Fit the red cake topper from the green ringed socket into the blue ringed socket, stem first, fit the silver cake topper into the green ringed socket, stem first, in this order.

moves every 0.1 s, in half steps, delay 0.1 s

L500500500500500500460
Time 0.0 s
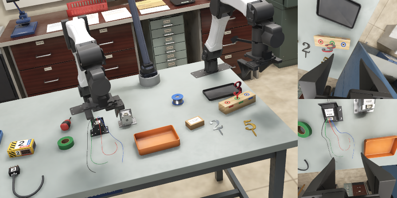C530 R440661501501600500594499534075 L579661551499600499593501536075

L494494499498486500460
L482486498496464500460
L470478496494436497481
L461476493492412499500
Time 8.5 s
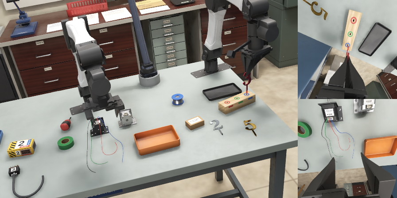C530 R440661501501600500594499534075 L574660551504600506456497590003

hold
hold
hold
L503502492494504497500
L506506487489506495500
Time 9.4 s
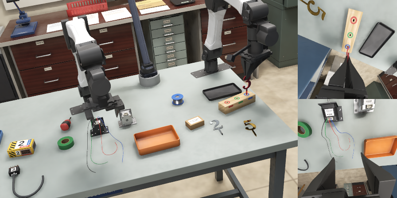C530 R440661501501600500594499534075 L573664551504600504457498590003

L502518498498504498500
L502510498
hold
hold
L504502497498502498517
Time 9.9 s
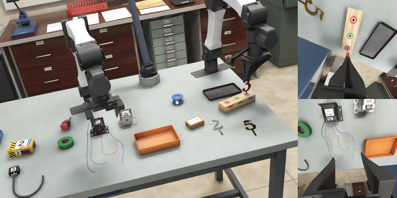C530 R440661501501600500594499534075 L573667551505600504458499591003

hold
hold
L502500498
hold
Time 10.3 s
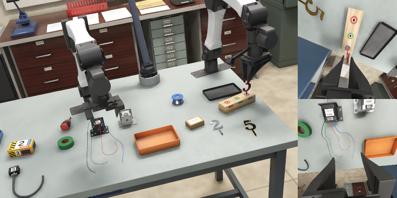C530 R440661501501600500594499534075 L573667551505600503458499591020

hold
L498486500500500500500
L493470495498496504540
L483460472491492507540
L469462444483488510540
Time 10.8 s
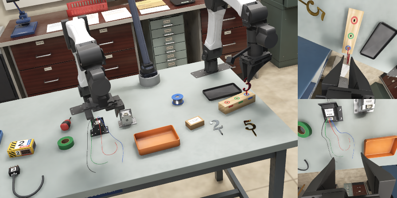C530 R440661501501600500594499534075 L573665550505600502458500591024

L448482413478488513528
L431506391478488515500
L420528381478490517500
L416540381479490520500
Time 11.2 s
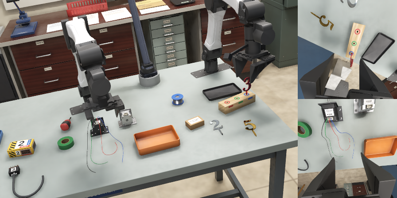C530 R440661501501600500594499534075 L568662541501600495456505590074

L411546386481490520500
L408548392483490520500
L405554402486492518500
L406560412490494517500
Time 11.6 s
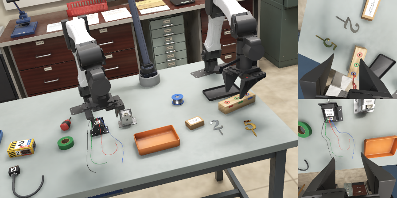C530 R440661501501600500594499534075 L554669526494599489455507589074

L412568431494496515500
L424574448501498512500
L443566469503498510500
L466552482503498506500
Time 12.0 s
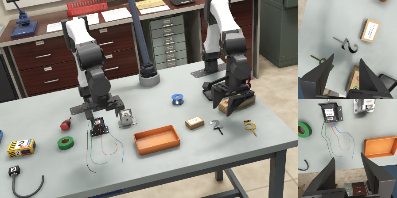C530 R440661501501600500594499534075 L540681517486598489455504589074

L481530490
L491518493
hold
L498506496
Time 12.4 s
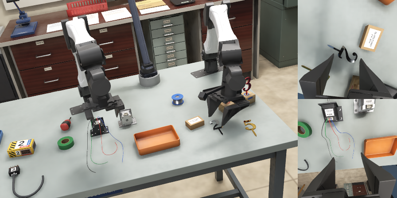C530 R440661501501600500594499534075 L537686516485598490455502589074

hold
hold
hold
hold
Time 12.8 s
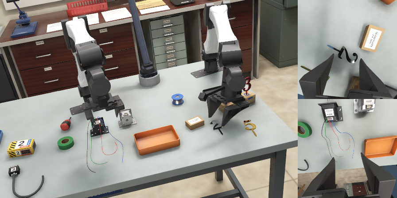C530 R440661501501600500594499534075 L537686516485598490454502589074

L501508492498498500500
L503516490498496498500
L503524492
L504530497500496496500
L504528500
L504524500500498498500
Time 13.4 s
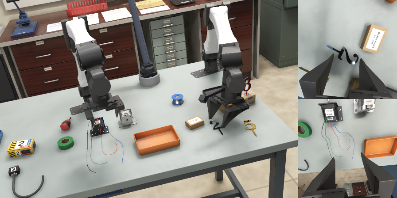C530 R440661501501600500594499534075 L537689515486598490454502589074

L504518498500498498500
L502516498500498498495
hold
L505514495498498496495
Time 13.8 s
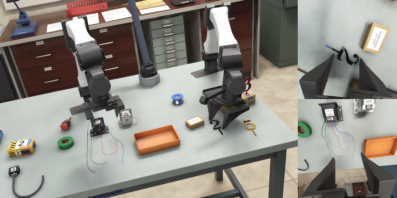C530 R440661501501600500594499534075 L537690516485598491454501589069

hold
L507512491498498496495
hold
L507512491498498496495
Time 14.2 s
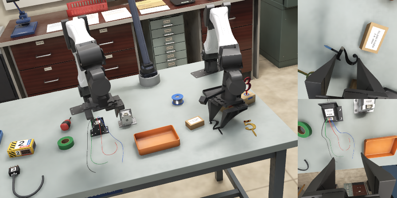C530 R440661501501600500594499534075 L536690517484598492454500589061

hold
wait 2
L505502505503500494505
L505490511505502493500
L510466501495508487500
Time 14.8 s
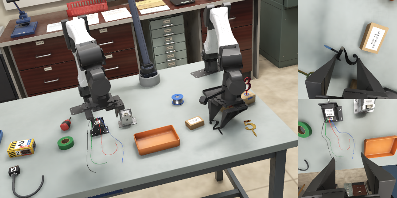C530 R440661501501600500594499534075 L536690516484598492454500589061

L513442490482518482500
L514420482467538472500
L511416477456558460500
L509432477452576450500
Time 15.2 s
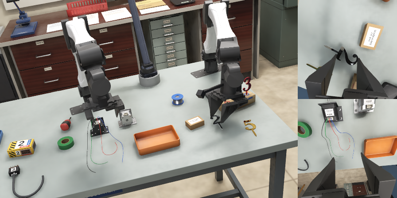C530 R440661501501600500594499534075 L537680515492598482465514593061

L511452479453586440500
L517472478454592430500
L521482474457592424500
L528486469458590418500
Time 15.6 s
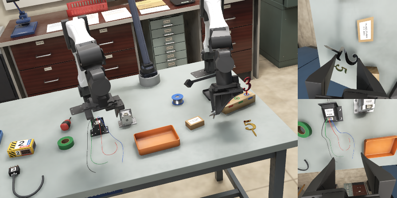C530 R440661501501600500594499534075 L537675515505594466502534594061

L533486464460586413500
L539482462463582407500
L543478463465578403500
L546470467468572397500
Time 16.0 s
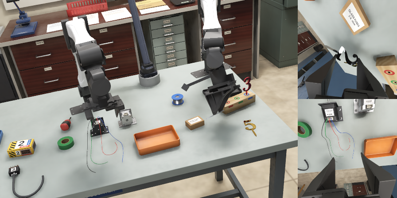C530 R440661501501600500594499534075 L539676514520583448551537578061

L550464472473568394500
L553454476475560388500
L556446483480554385500
L559438495482544381500
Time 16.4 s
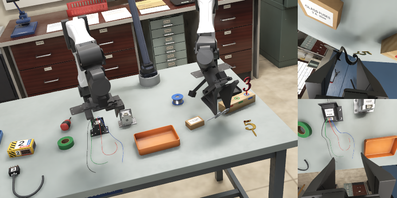C530 R440661501501600500594499534075 L544675514535562430587506549061

L560430507486536379500
L560422523493526378500
L560414535496518381500
L560410552500508385500
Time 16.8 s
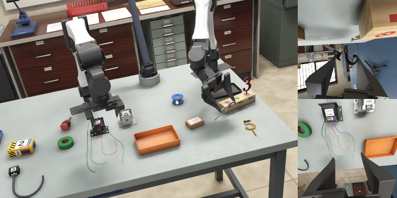C530 R440661501501600500594499534075 L550672518546542422588465533061

L558412569505498390500
L554416585511490395500
L550420599516484401500
L544436604521480414500
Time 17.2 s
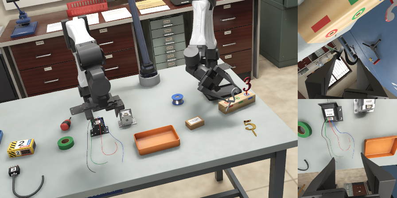C530 R440661501501600500594499534075 L556665528559520422560424525061

L538454601521480426500
L528472582519484446500
L519486559513488463500
L510490533
